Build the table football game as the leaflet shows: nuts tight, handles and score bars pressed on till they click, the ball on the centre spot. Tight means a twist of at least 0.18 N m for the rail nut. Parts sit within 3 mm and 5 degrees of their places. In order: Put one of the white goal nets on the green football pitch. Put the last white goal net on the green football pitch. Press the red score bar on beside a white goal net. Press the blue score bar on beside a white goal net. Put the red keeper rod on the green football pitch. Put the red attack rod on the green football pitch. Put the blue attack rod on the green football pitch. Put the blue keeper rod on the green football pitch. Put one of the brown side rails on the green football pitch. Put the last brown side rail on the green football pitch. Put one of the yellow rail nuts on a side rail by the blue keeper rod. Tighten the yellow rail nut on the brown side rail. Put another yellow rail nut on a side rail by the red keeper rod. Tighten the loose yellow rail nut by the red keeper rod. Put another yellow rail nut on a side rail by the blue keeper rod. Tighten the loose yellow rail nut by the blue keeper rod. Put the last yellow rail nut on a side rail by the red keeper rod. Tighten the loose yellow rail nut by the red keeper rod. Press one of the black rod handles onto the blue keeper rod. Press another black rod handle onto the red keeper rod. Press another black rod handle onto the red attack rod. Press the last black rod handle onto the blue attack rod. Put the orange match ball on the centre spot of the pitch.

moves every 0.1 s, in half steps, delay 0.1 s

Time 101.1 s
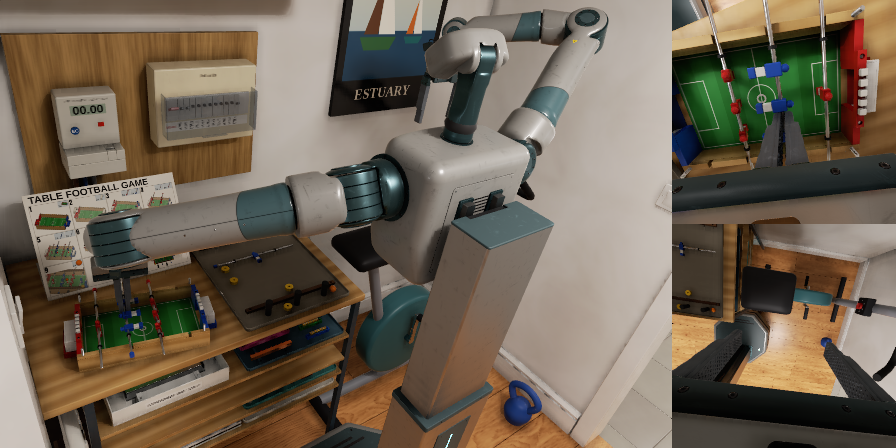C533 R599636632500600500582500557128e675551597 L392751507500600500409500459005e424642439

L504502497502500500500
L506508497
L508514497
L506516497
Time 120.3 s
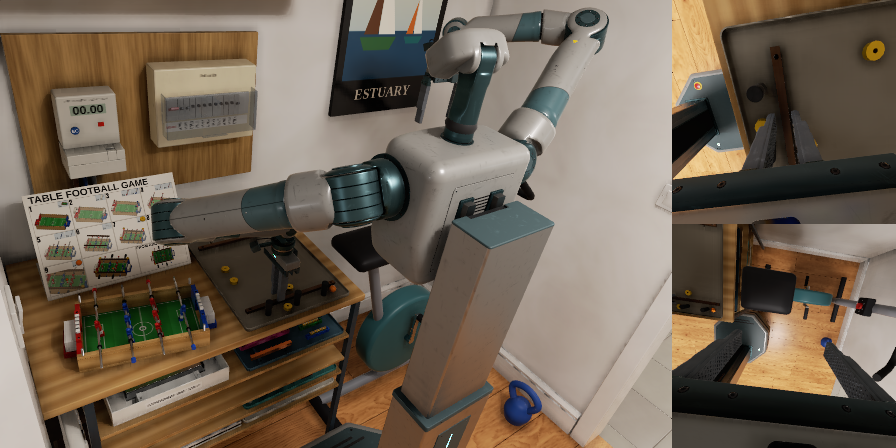C533 R599636632500600500582500557128e675551597 L492759546500600501443500582024e433665491

hold
hold
hold
hold
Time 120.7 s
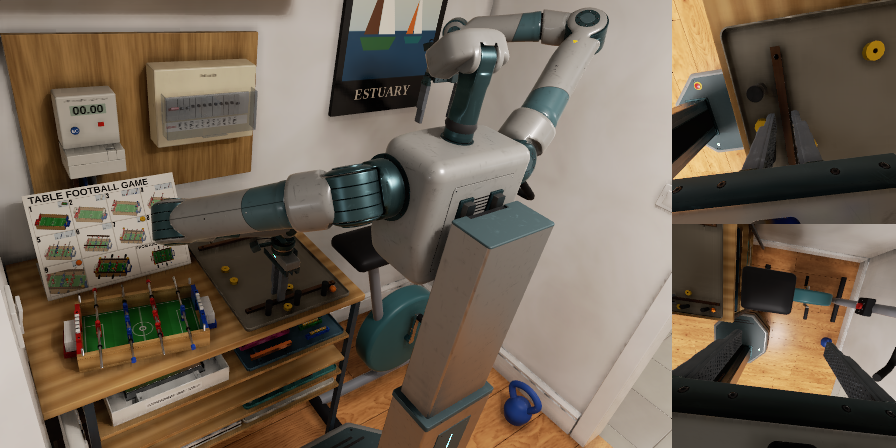C533 R599636632500600500582500557128e675551597 L492759546500600501443500582024e433665491

hold
hold
hold
hold
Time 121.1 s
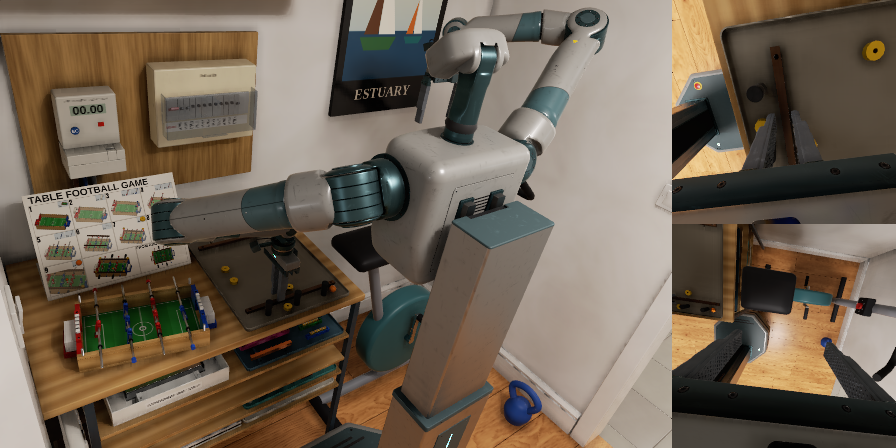C533 R599636632500600500582500557128e675551597 L492759546500600501443500582024e433665491

hold
hold
hold
hold
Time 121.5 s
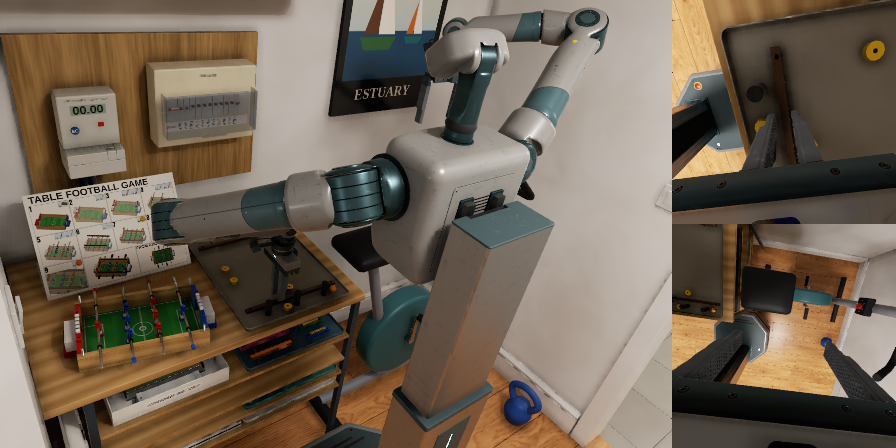C533 R599636632500600500582500557128e675551597 L492759546500600501443500582024e433665491

hold
hold
hold
hold
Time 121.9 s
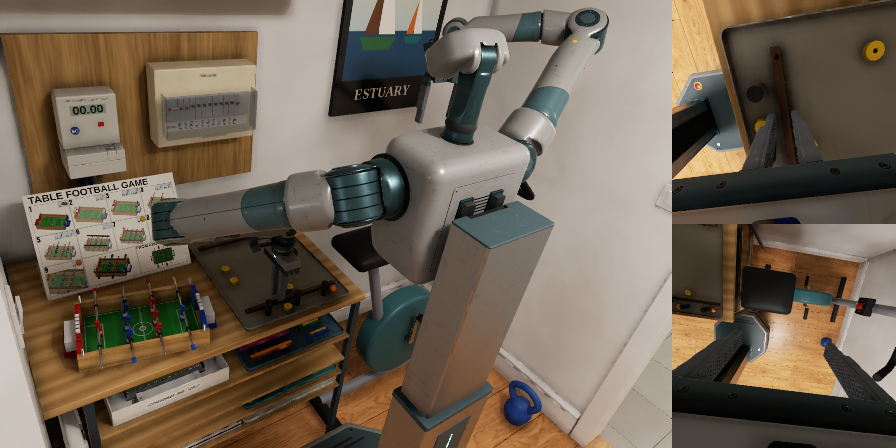C533 R599636632500600500582500557128e675551597 L492759546500600501443500582024e433665491

hold
hold
hold
hold
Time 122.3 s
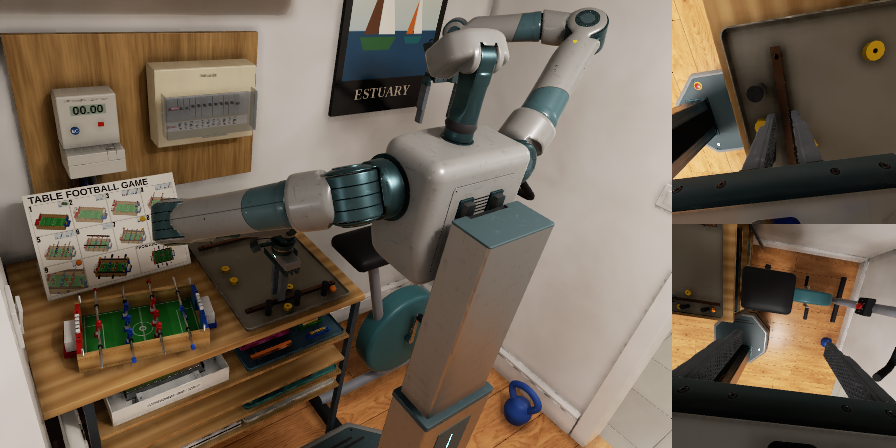C533 R599636632500600500582500557128e675551597 L492759546500600501443500582024e433665491

hold
hold
hold
hold
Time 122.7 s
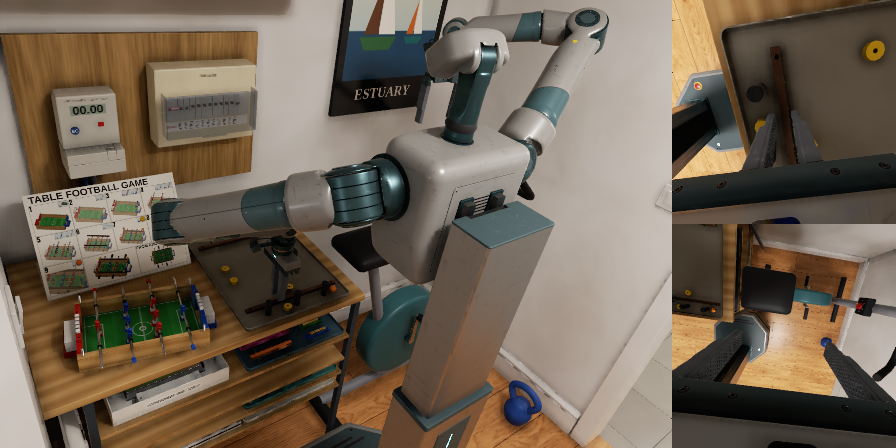C533 R599636632500600500582500557128e675551597 L492759546500600501443500582024e433665491

hold
hold
hold
hold
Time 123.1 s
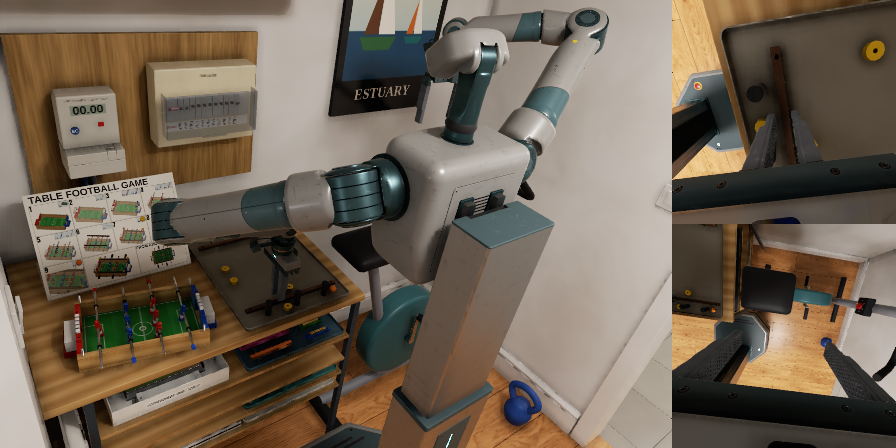C533 R599636632500600500582500557128e675551597 L492759546500600501443500582024e433665491

hold
hold
hold
hold
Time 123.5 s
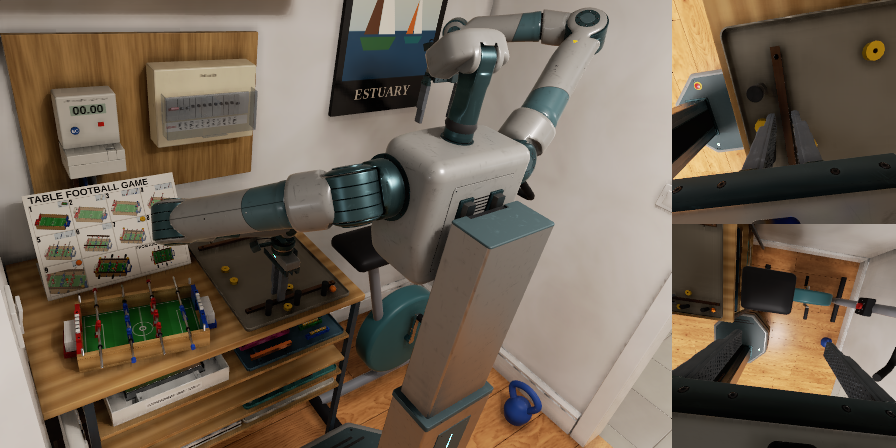C533 R599636632500600500582500557128e675551597 L492759546500600501443500582024e433665491

hold
hold
hold
hold
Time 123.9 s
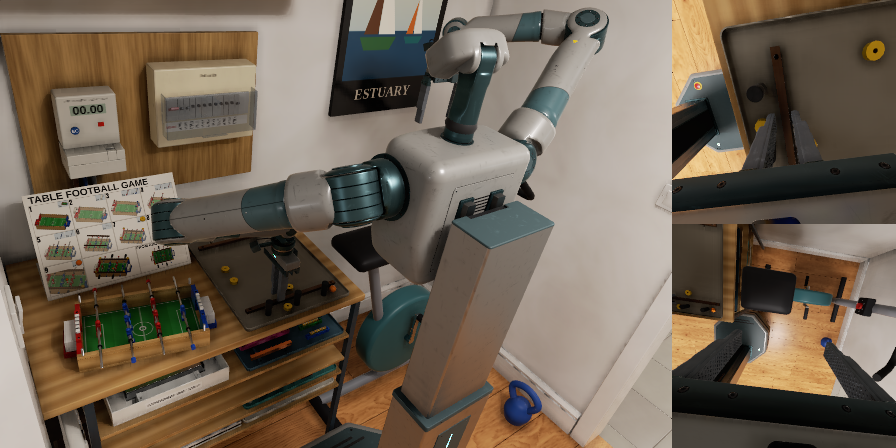C533 R599636632500600500582500557128e675551597 L492759546500600501443500582024e433665491

hold
hold
hold
hold
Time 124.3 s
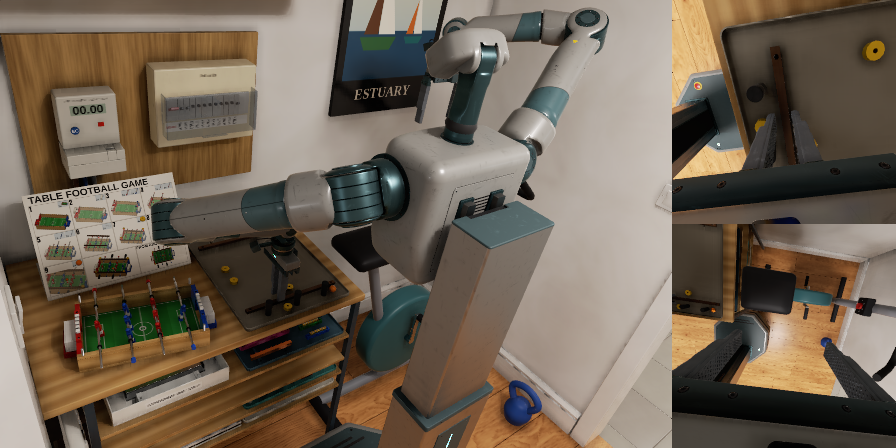C533 R599636632500600500582500557128e675551597 L492759546500600501443500582024e433665491

hold
hold
hold
L498510498
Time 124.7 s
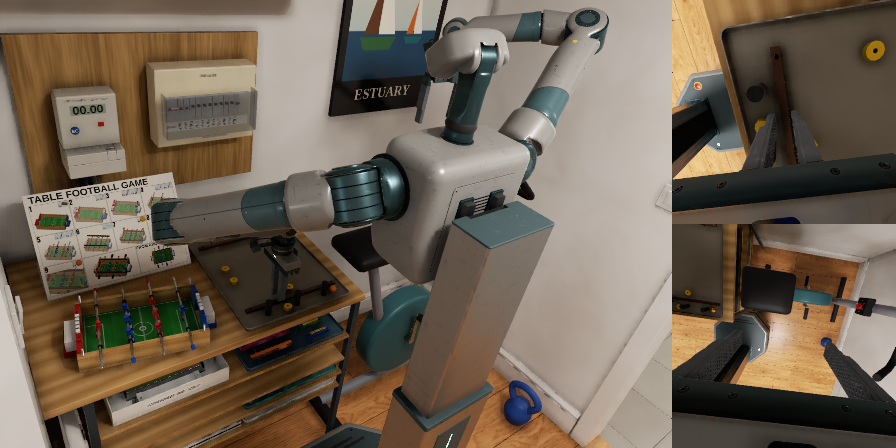C533 R599636632500600500582500557128e675551597 L492759546500600501443500582024e433665491

L496520499500502498500
L498528498
L498528498
L500520498500500500500
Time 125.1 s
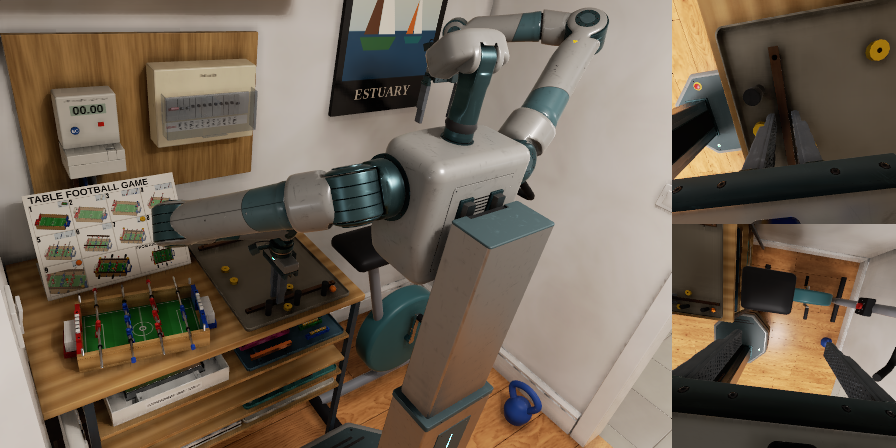C533 R599636632500600500582500557128e675551597 L492763546501600500444500583024e433666491

hold
hold
L500500498500500500476
hold
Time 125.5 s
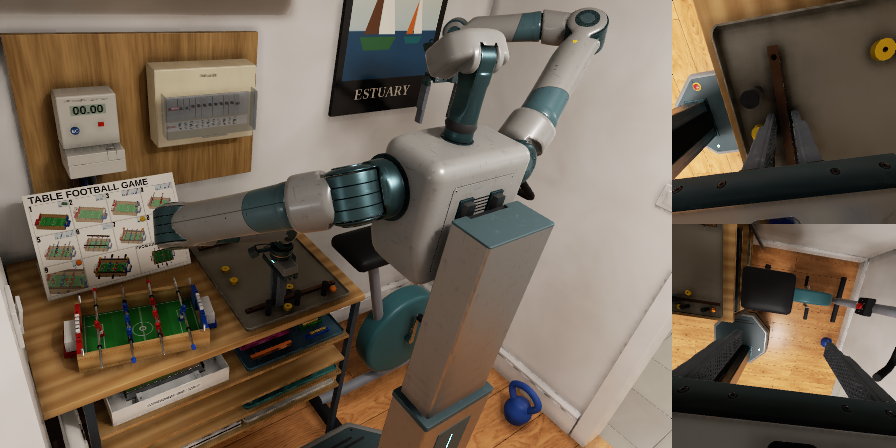C533 R599636632500600500582500557128e675551597 L492765546501600500444500583022e434667491

hold
hold
hold
hold
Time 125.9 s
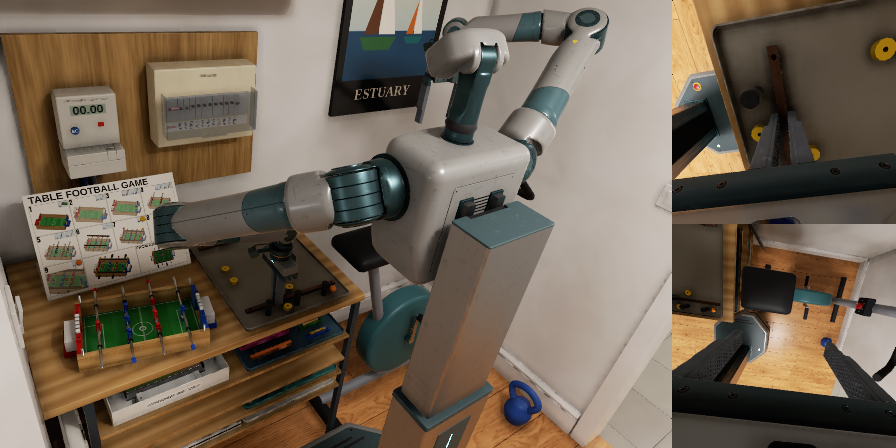C533 R599636632500600500582500557128e675551597 L492765546501600500444501583013e434667491

hold
hold
L499500496
hold
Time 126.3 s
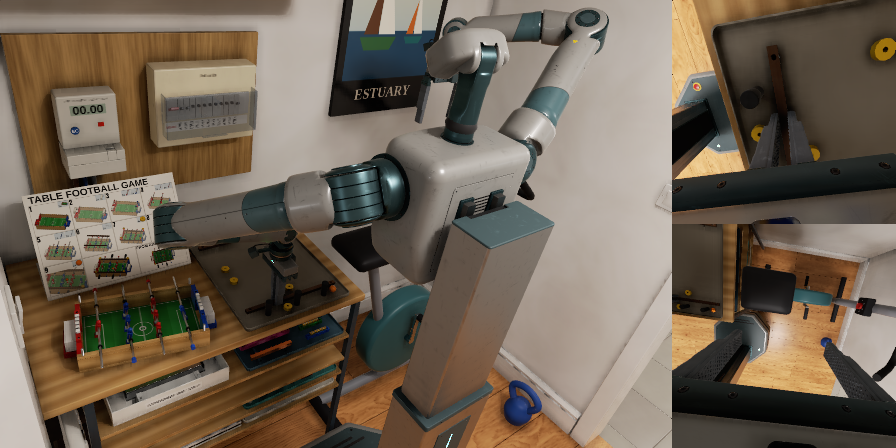C533 R599636632500600500582500557128e675551597 L492765546501600500444501583013e434667491

hold
hold
hold
hold
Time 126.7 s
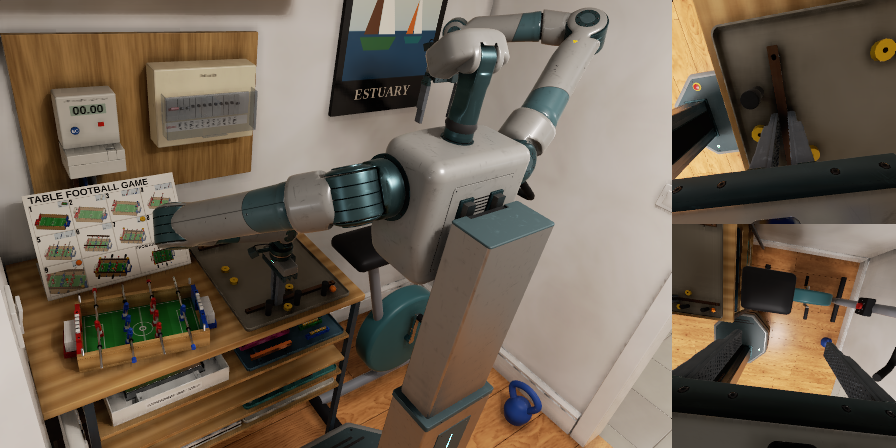C533 R599636632500600500582500557128e675551597 L492765546501600500444500583013e434667490

hold
hold
hold
L499482496
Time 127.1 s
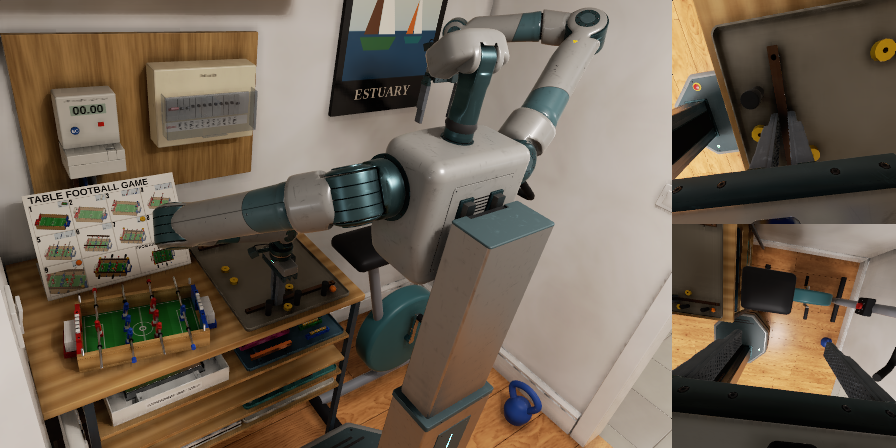C533 R599636632500600500582500557128e675551597 L492765546501600500444500583013e434667490

L497462496
L485424496
L468396491
L434386482500502500500
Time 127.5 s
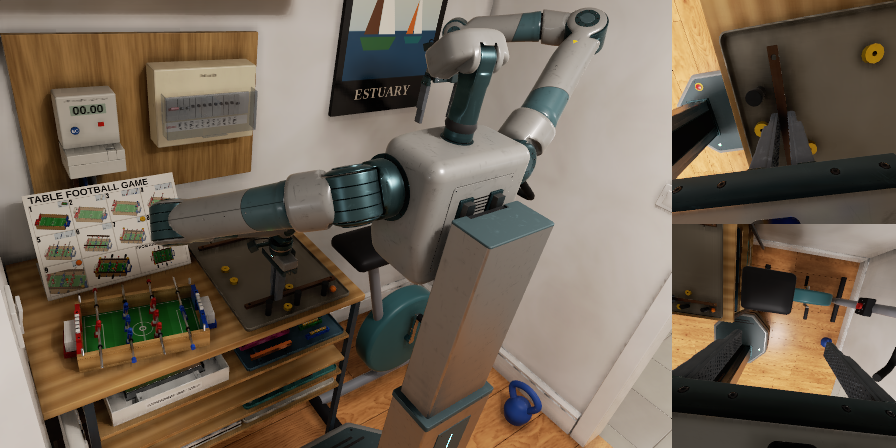C533 R599636632500600500582500557128e675551597 L491760545501600500444500583013e433664490

L401392473500506500500e447402429
L371410465500506500500
L354430460500506500500
L344448457500508500500
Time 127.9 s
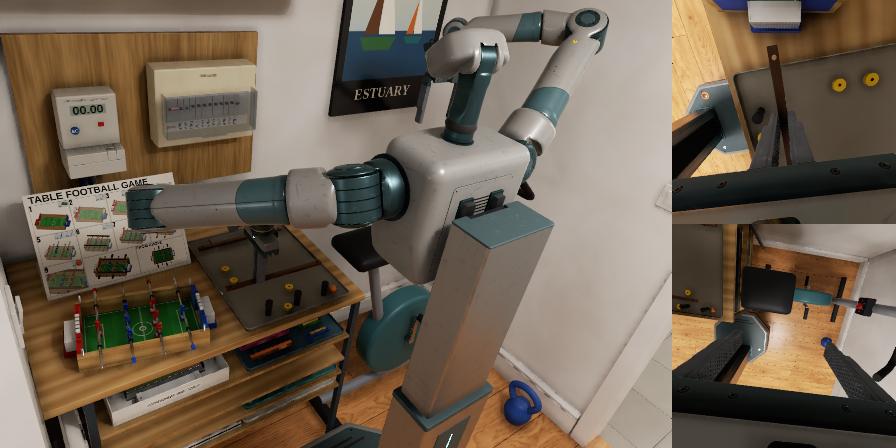C533 R599636632500600500582500557128e675552597 L474741541501600500446500584013e424650479

L339462456500508500500
L335474457500508500500
L333482457500508502500
L334490459500508502500e497464430
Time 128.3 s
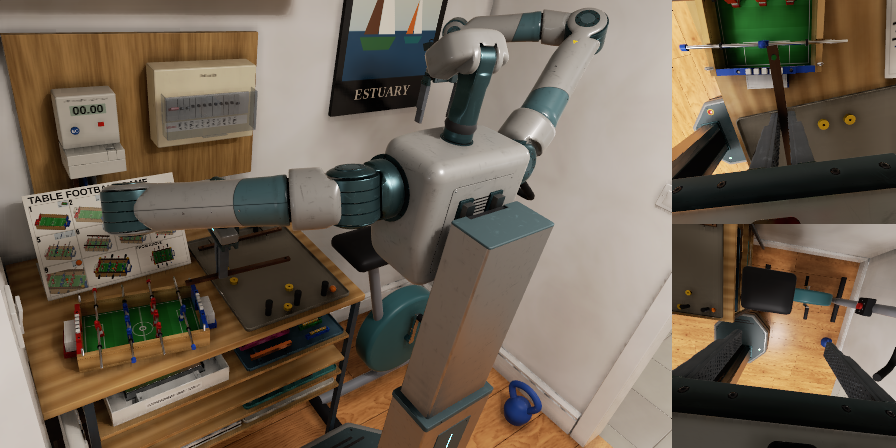C533 R599636632500600500582500557128e675552597 L448735534501600500450501586013e420639461

L333496457500508502500e500470445
L333504457500506502500
L333508455500506502500
L335516457500508502500
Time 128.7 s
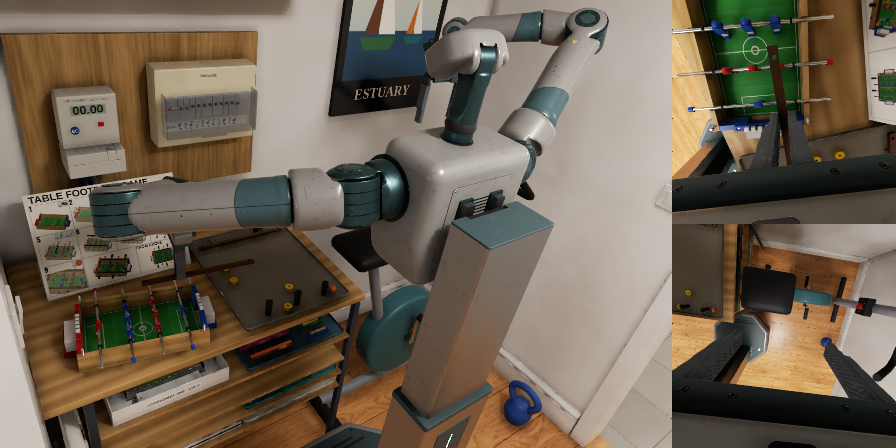C533 R599636632500600500582500557128e675552597 L421735528502600500453501589013e420634450

L335522457500508502500
L344530459500508502500
L359538463501506504500e499518531
L394538472501506504500
